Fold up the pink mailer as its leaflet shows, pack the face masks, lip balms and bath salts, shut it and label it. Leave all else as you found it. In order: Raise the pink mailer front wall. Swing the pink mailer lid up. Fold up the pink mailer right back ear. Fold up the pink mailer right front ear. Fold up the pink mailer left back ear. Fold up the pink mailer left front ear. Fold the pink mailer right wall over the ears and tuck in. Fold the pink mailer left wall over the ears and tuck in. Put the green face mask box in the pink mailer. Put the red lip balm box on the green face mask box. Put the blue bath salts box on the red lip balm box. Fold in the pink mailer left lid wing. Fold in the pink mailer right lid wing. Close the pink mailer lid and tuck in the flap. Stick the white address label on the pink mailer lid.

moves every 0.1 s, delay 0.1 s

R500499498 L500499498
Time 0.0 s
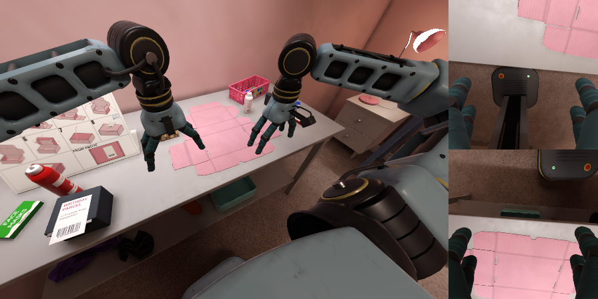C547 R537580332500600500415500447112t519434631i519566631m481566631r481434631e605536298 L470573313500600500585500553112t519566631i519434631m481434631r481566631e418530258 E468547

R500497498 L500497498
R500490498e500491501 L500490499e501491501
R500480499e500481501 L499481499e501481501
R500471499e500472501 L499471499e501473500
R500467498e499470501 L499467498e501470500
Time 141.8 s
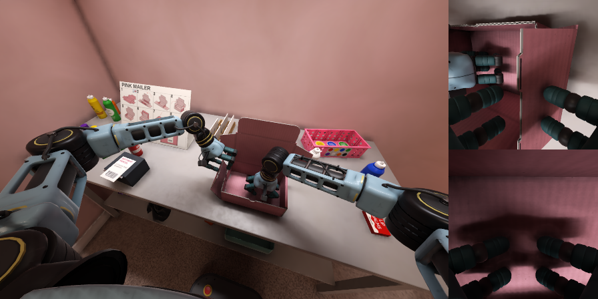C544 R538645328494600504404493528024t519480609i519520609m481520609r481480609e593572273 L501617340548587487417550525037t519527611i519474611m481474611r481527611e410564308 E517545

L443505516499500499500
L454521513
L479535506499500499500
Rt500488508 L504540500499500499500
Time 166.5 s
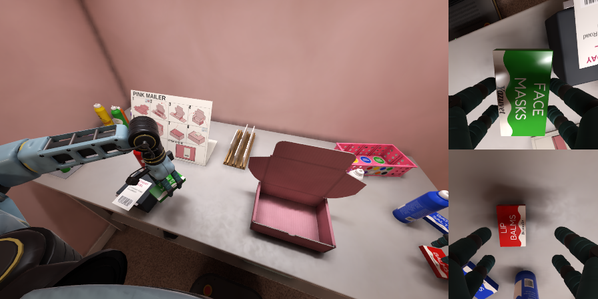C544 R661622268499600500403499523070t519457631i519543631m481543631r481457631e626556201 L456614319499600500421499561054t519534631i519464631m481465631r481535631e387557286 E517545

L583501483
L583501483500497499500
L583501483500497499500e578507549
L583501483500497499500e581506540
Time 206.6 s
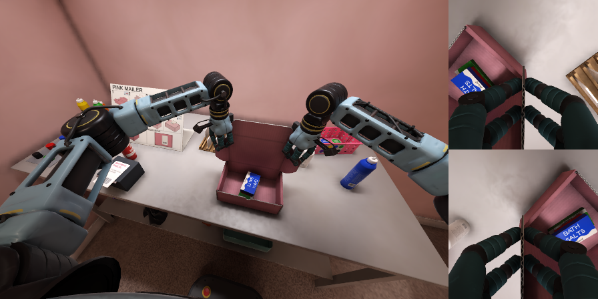C544 R562599335500600504408501460000t519493631i519507631m481506631r481492630e604558270 L499599352503600503445499584000t519507631i519493630m481493631r481507630e430555314 E514545

R490500496501535501500 L508500491500463499500
R489500497501535501500 L509500491500463499500
R489501498502535501500 L509500492501463499500
R488501497504534500500 L509501491502463499500
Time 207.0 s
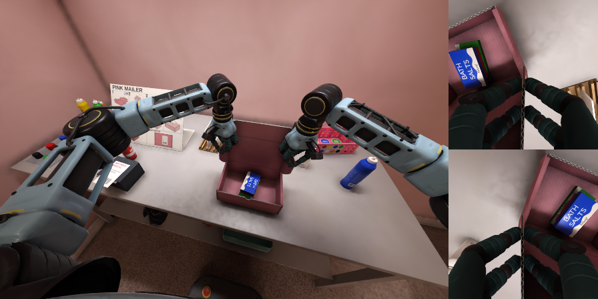C544 R558599334500600505400501496000t519493631i519507631m481506631r481492630e603558271 L502599349503600504417500556000t519507631i519493630m481493631r481507630e431555314 E514545

R488503492509531500500 L508502488505465497500
R489507486515526499500 L506505484510469495500
R490511478522517497500 L501509478519478493500
R492515473527509494500 L496514473526488492500
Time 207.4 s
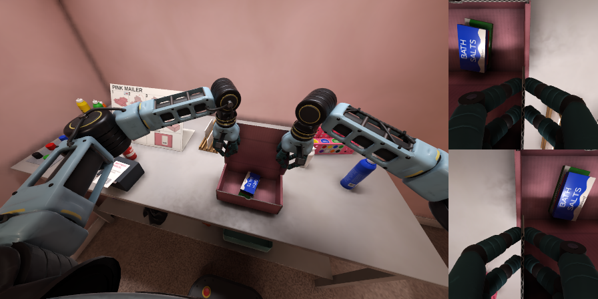C545 R555600332504599514404500527000t519493631i519507631m481506631r481492630e604560270 L504600346503599512403500524000t519507631i519493630m481493631r481507630e431556314 E514545

R493520470531502492500 L493519470531497491500
R494523471532498491500 L492523469533502492500e469545485
R495526472533495490500e519514476 L492526471534504492500e475567479
R496526475531495491500 L493526474533505493500e480575474
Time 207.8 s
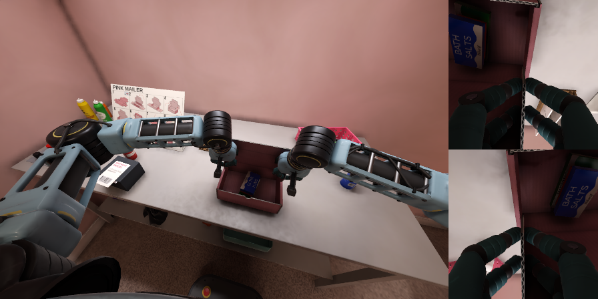C544 R553606325513589544405499530000t519493631i519507631m481506631r481492630e611563263 L502606338510589544402502520000t519507631i519493630m481492631r481506630e422560312 E514545

R497519482523496493500 L494519482525503495500e486555478
R497511489 Le492532485
hold
R499501497
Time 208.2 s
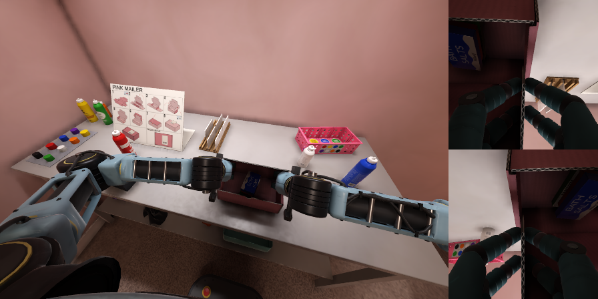C544 R552611320517575564404499526000t519493631i519507631m481506631r481492630e614567258 L501611333517575564403502524000t519507631i519493630m481492631r481506630e416578305 E514545

hold
hold
Lt500493497i500508497m500510496r500493497
L499500499500500500500t500498499i500503499m500503499r500498499
L498500499t500501500i500499500m500499500r500501500
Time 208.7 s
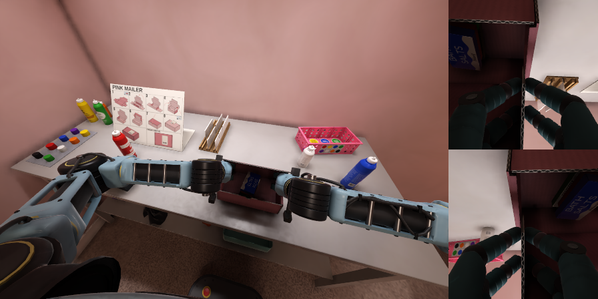C544 R552611320517574565403499526000t519493631i519507631m481506631r481492630e614567258 L501611333517574565403501524000t519507631i519492631m481492631r481506630e416580304 E514545

L497500499500501501500t500503500i500497500m500497500r500503500
L497500500t500505500i500495500m500495500r500505500
L497498498t500512499i500488500m500488499r500512500
L495490491498501501500t500510500i500490500m500488499
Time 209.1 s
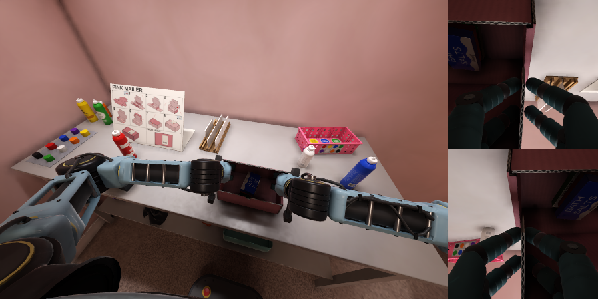C544 R552611320517574565403499526000t519493631i519507631m481506631r481492630e614567258 L500611333517574565403501524006t519511631i519489631m481488631r481510630e415580304 E514545

L493481482496501502500m500493500
L492474476493500504500m500498500
L488471475491501507500
L475475484488506511500m500501500
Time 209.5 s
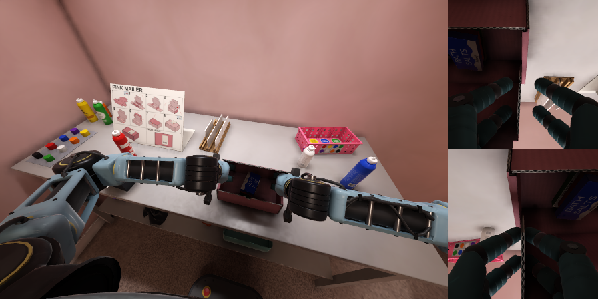C544 R552611320517574565403499526000t519493631i519507631m481506631r481492630e614567258 L498606328515578561403500525023t519520631i519480631m481479631r481519631e415578304 E514545

L459481496486514515500
L450487509487524516500
L450490517489532515500
L464491524487536513500
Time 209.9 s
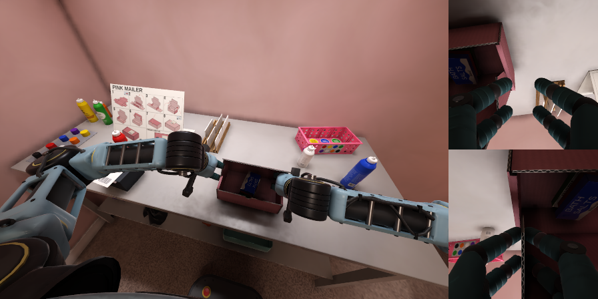C544 R552611320517574565403499526000t519493631i519507631m481506631r481492630e614567258 L486601327512587548409490540024t519520631i519480631m481480631r481520631e408572303 E514545

L480492530483538514500
L495493534479539515500
L505494536476540515500
L513494535476541515500e547490534
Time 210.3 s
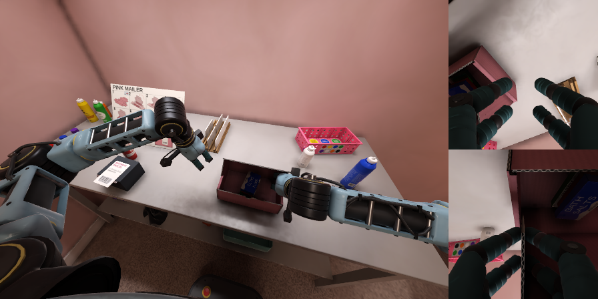C544 R552611320517574565403499526000t519493631i519507631m481506631r481492630e615567258 L480599336513596526434488574024t519520631i519480631m481480631r481520631e402567299 E514545

L520494532477542514500e557482536
L532493527480543512500e562469534
L544493521483544509500e571465531
Re500500500 L558492513487543505500e575464524
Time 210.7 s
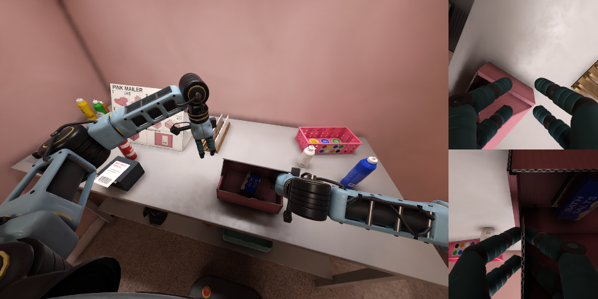C544 R552611320517574565403499526000t519493631i519507631m481506631r481492630e614567258 L486597345504600497474504596024t519520631i519480631m481480631r481520631e417563309 E514545

L568491505491541502500e579471516
L573493495495533500500e577480509
L574496486497525499500e572487502
L572499478499515499500
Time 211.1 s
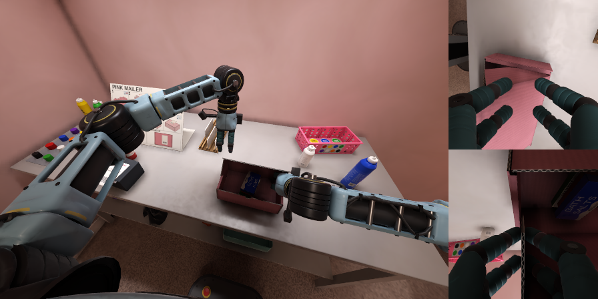C544 R552611319517574565403499526000t519493631i519507631m481506631r481492630e614567258 L506595347497599485514515598024t519520631i519480631m481480631r481520631e440553315 E514545

L568502473500508499500
L553507472
Rt500511495r500509496 L536510474
L519509482
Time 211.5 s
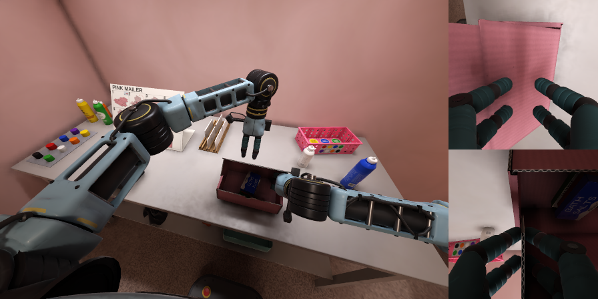C544 R552611319517574565403499526000t519493631i519507631m481506631r481492630e614567258 L525596339496599484524516596024t519520631i519480631m481480631r481520631e458552314 E514545

hold
L502502495
hold
hold
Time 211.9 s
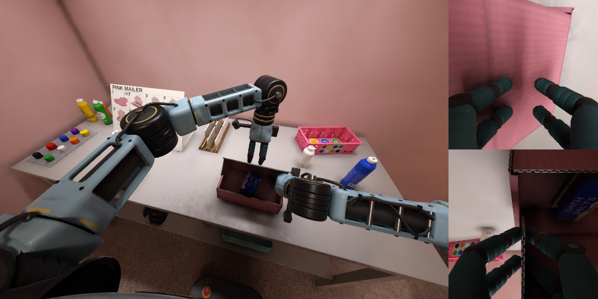C544 R552611319517574565403499526000t519493631i519507631m481506631r481492630e614567258 L529598336496599485524516596024t519520631i519480631m481480631r481520631e461553314 E514545

L499500499
hold
hold
hold
L498500500
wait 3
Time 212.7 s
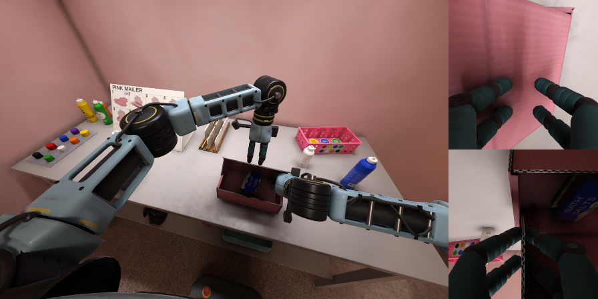C544 R552611319517574565403499526000t519493631i519507631m481506631r481492630e614567258 L529598336497599485524516596024t519520631i519480631m481480631r481520631e461553314 E514545

hold
R500500499t500505498i500494497m500492497r500505498
R501500499500499500500t500499500i500499500m500499500r500499500
Rt500498500i500502500m500502500r500498500
R501500499500499499500t500496500i500504500m500504500r500496500
R501500499t500490499i500512499m500512499r500489500
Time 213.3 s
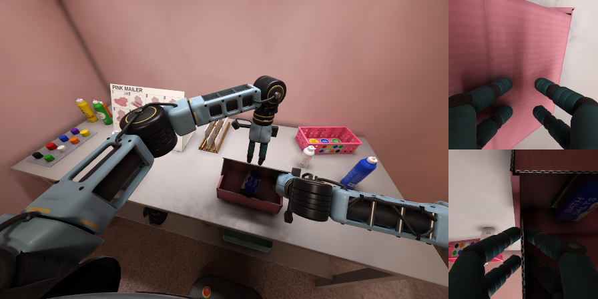C544 R552611319516575565403499525002t519490632i519508631m481508632r481490630e614567257 L529598336497599485524516596024t519520631i519480631m481480631r481520631e461553314 E514545

R501499497500499499500t500487499i500512500m500515499
R500491490498499500500t500491500m500510499r500493501
R498481481496499500500t500497500
R496473474493500500500 Li500499501
